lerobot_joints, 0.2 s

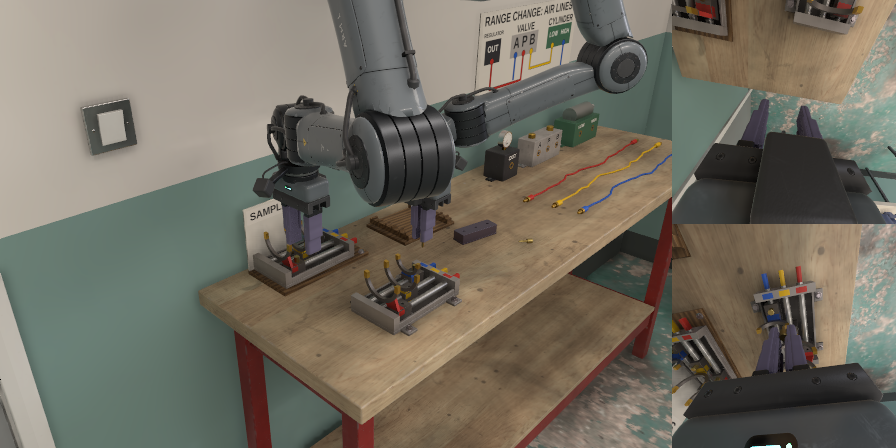R joints -19 25 -51 108 -1 -77 -34, 154 -88 138, 0 -1 -100, -100 0 0, 11. L joints -36 13 -16 123 -3 -84 -66, 200 182 205, 0 0 -100, -100 0 0, 42. Torso joints 772. Base. Camera -528 760 692, 67 -60 -44, -68 -73 -3
{"right_j1.pos": -18.8, "right_j2.pos": 25.4, "right_j3.pos": -50.6, "right_j4.pos": 108.2, "right_j5.pos": -0.8, "right_j6.pos": -77.2, "right_j7.pos": -34.4, "right_grip.pos": 11, "left_j1.pos": -36.3, "left_j2.pos": 12.8, "left_j3.pos": -16.5, "left_j4.pos": 122.8, "left_j5.pos": -3.1, "left_j6.pos": -84.4, "left_j7.pos": -66.1, "left_grip.pos": 45, "t1.pos": 772.0, "forward.pos": 0.0, "left.pos": 0.0, "turn_left.pos": 0.0}

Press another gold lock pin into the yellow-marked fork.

{"right_j1.pos": -13.9, "right_j2.pos": 22.0, "right_j3.pos": -58.1, "right_j4.pos": 101.5, "right_j5.pos": 2.2, "right_j6.pos": -75.9, "right_j7.pos": -31.8, "right_grip.pos": 0, "left_j1.pos": -36.3, "left_j2.pos": 12.6, "left_j3.pos": -16.4, "left_j4.pos": 122.8, "left_j5.pos": -3.2, "left_j6.pos": -84.4, "left_j7.pos": -66.2, "left_grip.pos": 45, "t1.pos": 772.0, "forward.pos": 0.0, "left.pos": 0.1, "turn_left.pos": 0.0}
